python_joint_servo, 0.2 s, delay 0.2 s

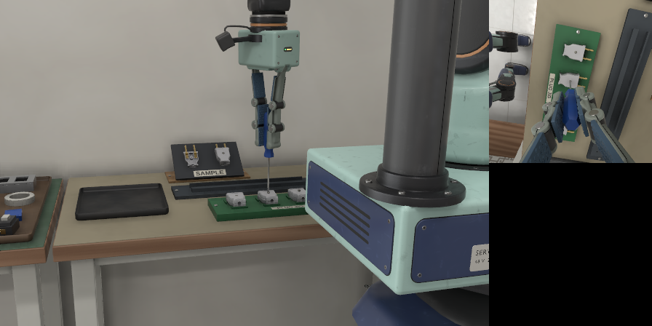R joints -34 20 -19 121 8 40 -106, 419 114 989, 2 -2 -100, 90 43 1, 17. Torso joints 409. Base. Camera -486 393 1179, 94 -24 -25, -25 -97 1
arm.servo_j([-0.596, 0.348, -0.338, 2.107, 0.143, 0.698, -1.846])
arm.gripper.move(0.017)
torso.move(0.409)
base.move(0.000, 0.000, 0.000)

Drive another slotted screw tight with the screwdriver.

arm.servo_j([-0.612, 0.354, -0.356, 2.106, 0.154, 0.698, -1.751])
arm.gripper.move(0.000)
